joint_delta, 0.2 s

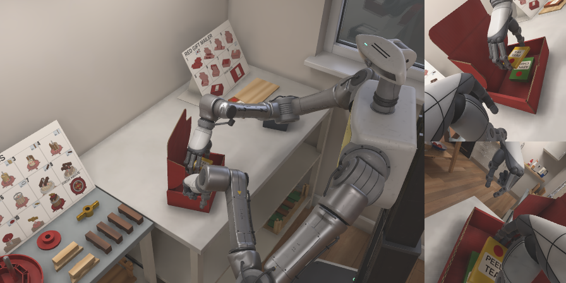R joints 43 25 -35 102 64 -81 -22, 615 -25 101, 0 0 -100, 17 99 0, 86, tips 10 0 134, 25 102 136, 7 103 135, -12 103 131. L joints 29 48 -37 130 43 -77 29, 555 173 127, 0 0 -100, -81 59 0, 16, tips 15 -28 134, 16 -73 135, 7 -47 80, -11 -43 72. Torso joints 764. Base. Camera 189 1140 1257, 24 -73 -64, -95 -32 1

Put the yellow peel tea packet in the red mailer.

R478491487477479528478485t499508501i500496501m500499500r500499500 L500500500501500500500501t499500500i500500500m500500500r500500500 B500500500
